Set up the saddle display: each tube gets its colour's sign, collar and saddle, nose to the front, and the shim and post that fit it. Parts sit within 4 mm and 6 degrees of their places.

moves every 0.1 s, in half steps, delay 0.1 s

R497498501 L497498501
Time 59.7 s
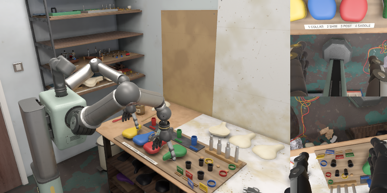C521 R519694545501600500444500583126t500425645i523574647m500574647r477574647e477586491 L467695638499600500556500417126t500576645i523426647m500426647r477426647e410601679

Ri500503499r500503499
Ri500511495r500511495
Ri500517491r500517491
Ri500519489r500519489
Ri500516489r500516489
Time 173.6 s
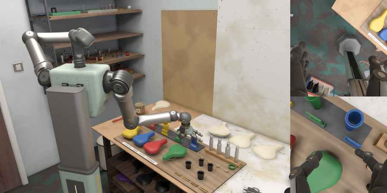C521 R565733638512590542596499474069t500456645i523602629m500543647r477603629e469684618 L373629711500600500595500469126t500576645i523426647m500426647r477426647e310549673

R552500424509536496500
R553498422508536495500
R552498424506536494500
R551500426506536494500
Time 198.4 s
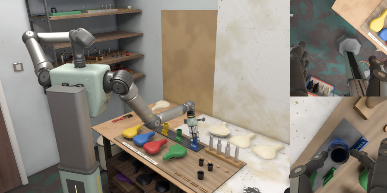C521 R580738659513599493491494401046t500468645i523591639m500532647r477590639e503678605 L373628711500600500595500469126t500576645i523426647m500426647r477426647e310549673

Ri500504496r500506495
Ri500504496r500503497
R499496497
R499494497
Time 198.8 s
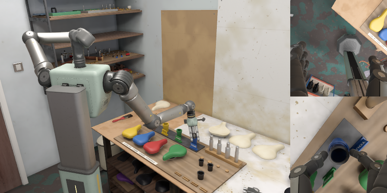C521 R580738659513599493491494401046t500467645i523600631m500531647r477601630e503678605 L373628711500600499595500469126t500576645i523426647m500426647r477426647e310549673

R499486497
R500470496r500501500
R500466496
R499480497
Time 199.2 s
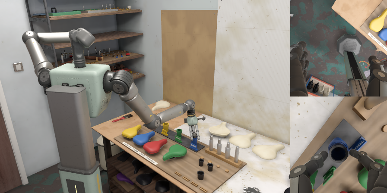C521 R580735658513599493491494401046t500467645i523602629m500531647r477603629e503678605 L373628711500600499595500469126t500576645i523426647m500426647r477426647e310549673

R498494499
hold
hold
R498494499t500503500m500497500
R498490499t500506500m500493500
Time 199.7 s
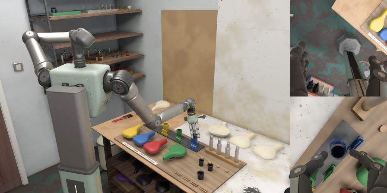C521 R581732658513599493491494401046t500467645i523602629m500531647r477603629e504678605 L373628711500600499595500469126t500576645i523426647m500426647r477426647e310549673

Rt500509500m500490500
Rt500511500m500489500
Rt500512500m500489500
R499500497t500504499i500500501m500494498
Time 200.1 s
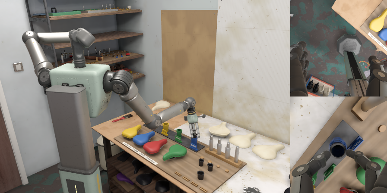C521 R581731658513599493491494401029t500475645i523602629m500522647r477603629e504678605 L373628711500600500595500469126t500576645i523426647m500426647r477426647e310549673

Rt500512496i500497503m500481493r500497502
R498500499t500501500i500501500m500498500r500499500
Rt500501500i500501500m500500501
R498500499t500508497i500498502m500490496r500498502
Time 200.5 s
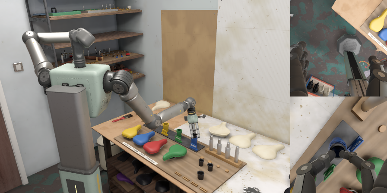C521 R581732658513599493491494401005t500485643i523602630m500508643r477600631e504678605 L373628711500600499595500469126t500576645i523426647m500426647r477426647e310549673

R498508499t500498501i500500499m500504501r500502499
R498516499t500498501i500501499m500502501
R499518497t500497503m500509504
R499520497i500503497
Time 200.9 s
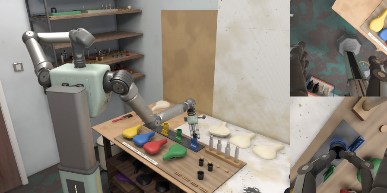C521 R581734659513599493491494401006t500486643i523600631m500509644r477603629e504678605 L373628711500600500595500469126t500576645i523426647m500426647r477426647e310549673

R498522499t500499501i500502498m500500501r500499501
R498520499t500502499i500499501m500494498r500496503
R498510499i500497503m500496498r500494505
Rt500500501m500499499r500495504
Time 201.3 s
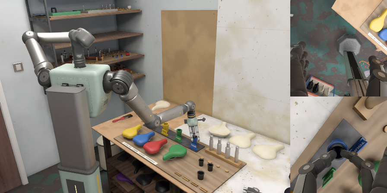C521 R581738658513599493491494401005t500487643i523599632m500510646r477601630e503678605 L373628711500600500595500469126t500576645i523426647m500426647r477426647e310549673

Rt500495502i500504496m500506502r500504497
Rt500494503
Rt500493503m500506502
Rt500492503m500506503
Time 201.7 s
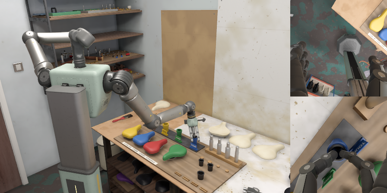C521 R581738658513599493491494401003t500488643i523600631m500509645r477601631e503678605 L373628711500600499595500469126t500576645i523426647m500426647r477426647e310549673

Rm500507503
R500500500t500492503m500507503
Rt500491502m500508502
Rm500508502
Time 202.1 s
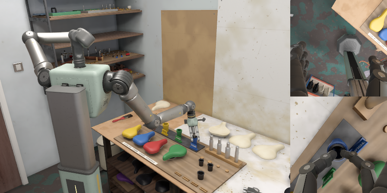C521 R581738658513599493491494401007t500487644i523602629m500512646r477603629e503678605 L373629711500600500595500469126t500576645i523426647m500426647r477426647e310549673

Rt500490503m500509503
Rm500509503
R498496499t500487503m500512503
R499476497t500483502m500516502
R499464486501504498500t500479501m500520501
R499464455500510493500t500483500m500511499
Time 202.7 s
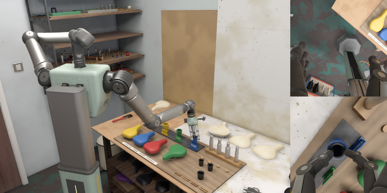C521 R580736658513599493491494401023t500480645i523602629m500520648r477603629e503678605 L373629711500600499595500469126t500576645i523426647m500426647r477426647e310549673

R497476422500516488500t500492499m500506499
R496486405498520487500t500496499m500504499
R495492402498520487500t500495499m500507499
R499496404498520487500m500506500
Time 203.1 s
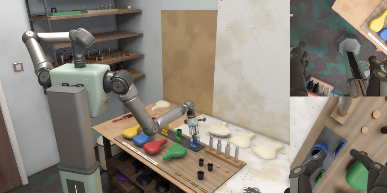C521 R580730641520597490478495403050t500465645i523602629m500533647r477603629e500683592 L373628711500600500595500469126t500576645i523426647m500426647r477426647e310549673

R498502406497518489500
R499504404495518488500
R498504406495520488500
R497510403495520488500
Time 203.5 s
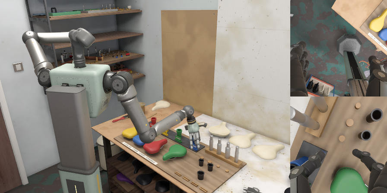C521 R580731620528595485464496407059t500461645i523602629m500537647r477603629e494685576 L373629712500600499595500469126t500576645i523426647m500426647r477426647e310549673

R497518407494520487500
R498526425494520487500
R499532446495518488500
R498536468493518489500
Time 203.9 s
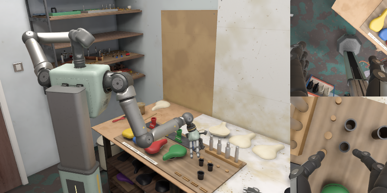C521 R580734603533592478451497413059t500461645i523602629m500537647r477603629e490684563 L373628711500600500595500469126t500576645i523426647m500426647r477426647e310549673

R497530485494516490500
R500516493497510494500
hold
hold
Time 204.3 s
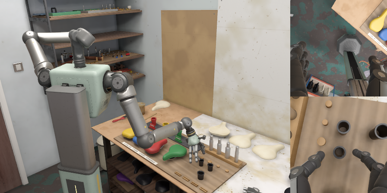C521 R580741598537588470441497419059t500461645i523602629m500537647r477603629e492683559 L373629712500600499595500469126t500576645i523426647m500426647r477426647e310549673

hold
hold
R497514498499500502500t500502500m500497500
R496530495t500505500m500495500e497502505
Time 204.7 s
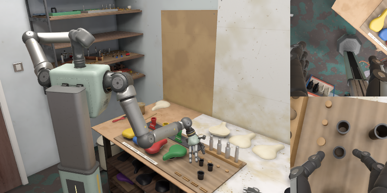C521 R580741598537588470441497419059t500461645i523602629m500537647r477603629e492683559 L373628711500600500595500469126t500576645i523426647m500426647r477426647e310549673

R498538496499500502500m500495500
R499538497t500505500m500495500
R498530499t500502500m500496499
R498518499t500509499i500497503m500485497r500498502
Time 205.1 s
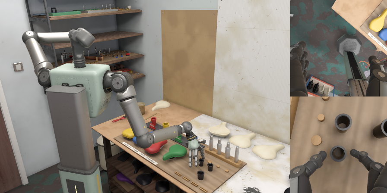C521 R580750598535588469441495419049t500465645i523602629m500532647r477603629e490684561 L373628711500600500595500469126t500576645i523426647m500426647r477426647e310549673

R498508499t500502500i500501500m500499500r500500499
Rm500503501
Ri500501499
Rr500502498
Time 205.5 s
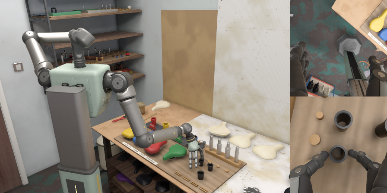C521 R580751598535588469441496419042t500468645i523602630m500529646r477600632e490684562 L373628711500600499595500469126t500576645i523426647m500426647r477426647e310549673

Rt500501500m500498500
Rt500505500m500495500
Rm500495500
Rt500505500m500495500
Rt500505500m500495500
